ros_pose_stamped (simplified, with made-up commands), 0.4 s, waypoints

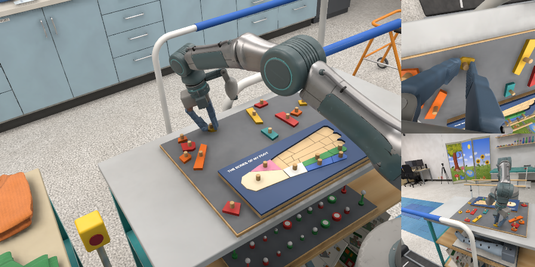R 728 95 834, -10 -21 -97, -44 -86 23, 17. Base. Camera -133 571 1508, 73 -36 -58, -51 -85 -11
pose: {position: {x: 0.7279, y: 0.0946, z: 0.8339}, orientation: {x: 0.965, y: -0.233, z: -0.023, w: 0.115}}
gripper: {position: 0.0171}
base: {forward: 0.0000, left: 0.0000, turn_left: 0.000}

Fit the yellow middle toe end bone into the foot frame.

pose: {position: {x: 0.7281, y: 0.0950, z: 0.8326}, orientation: {x: 0.965, y: -0.233, z: -0.024, w: 0.116}}
gripper: {position: 0.0101}
base: {forward: 0.0001, left: -0.0001, turn_left: 0.000}
